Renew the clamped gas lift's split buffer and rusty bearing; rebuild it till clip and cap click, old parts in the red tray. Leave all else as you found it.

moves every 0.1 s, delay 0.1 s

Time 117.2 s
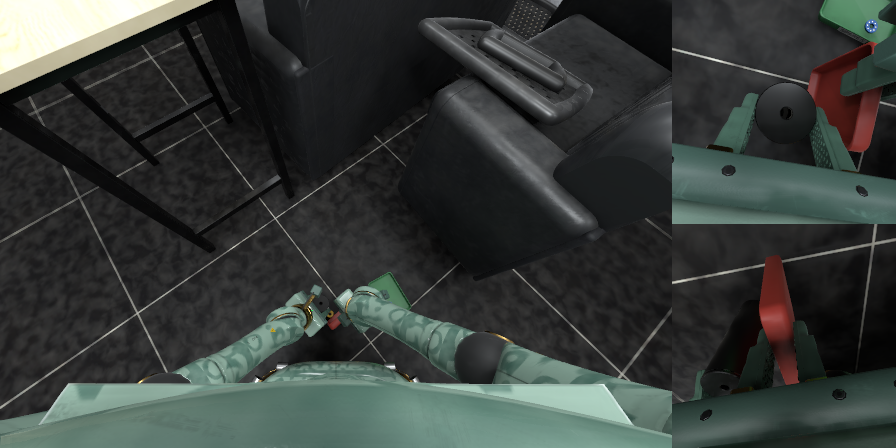C568 R505719265480598498563511423020e551607240 L488718274535588532563502423049e438609228 E500569

R498497497e498498496 Le500498501
R499500499e502502497 L501499498
Re503502499 L501498499499500499500
hold
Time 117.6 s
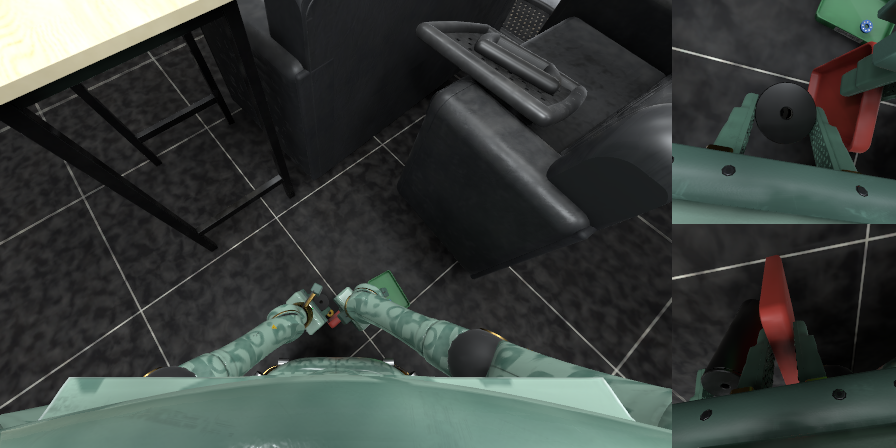C568 R505720265480598497563510423020e550608240 L488718274535588531563502423049e438610228 E500569

hold
hold
hold
B502500497
B505498491
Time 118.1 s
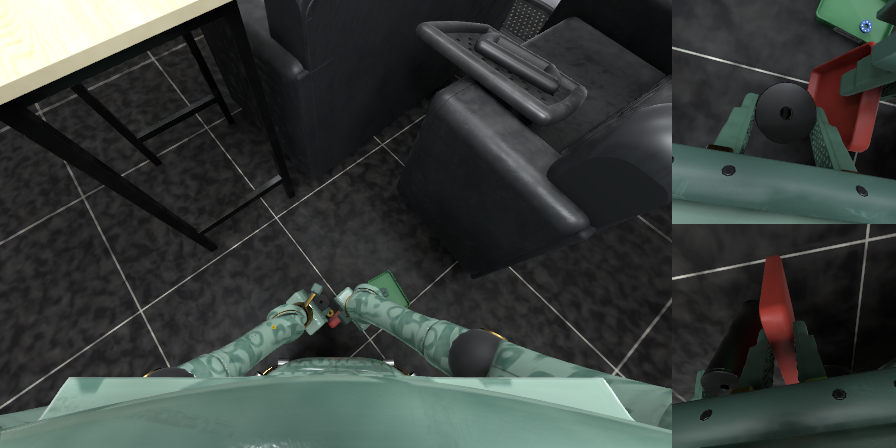C568 R505720265480598497563510423020e550608240 L488718274535588531563502423049e438610229 E500569

B507497487
B506497489
hold
B502500498
